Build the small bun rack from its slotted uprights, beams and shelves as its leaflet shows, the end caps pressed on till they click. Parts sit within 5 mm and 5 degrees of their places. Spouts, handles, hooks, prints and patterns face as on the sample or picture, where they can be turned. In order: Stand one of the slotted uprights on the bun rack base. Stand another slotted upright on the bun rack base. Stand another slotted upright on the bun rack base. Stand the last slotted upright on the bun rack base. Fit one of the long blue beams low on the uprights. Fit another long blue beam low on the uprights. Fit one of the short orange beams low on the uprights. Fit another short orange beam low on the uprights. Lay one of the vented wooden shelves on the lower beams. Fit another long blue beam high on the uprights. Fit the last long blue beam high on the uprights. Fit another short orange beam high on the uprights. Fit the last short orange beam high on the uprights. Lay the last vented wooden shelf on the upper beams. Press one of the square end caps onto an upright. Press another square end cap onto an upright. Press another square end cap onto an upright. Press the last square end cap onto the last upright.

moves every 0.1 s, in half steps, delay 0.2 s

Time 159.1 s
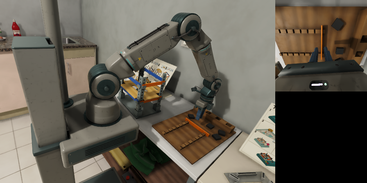C528 R611636429499600500580501561020e553514411

hold
hold
hold
hold
hold
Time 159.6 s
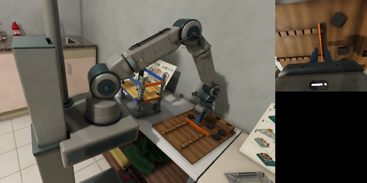C528 R611640429500600500582500557020e553515413

R498512502
R498526502502500502500
R498534502
R500532500
R500524500
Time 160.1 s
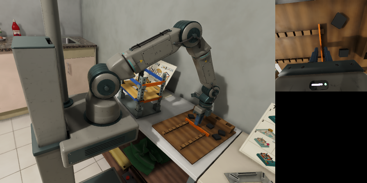C528 R611644430499600501582500557020e555518413

R500516500
R500508500
hold
hold
R500500500500500500480
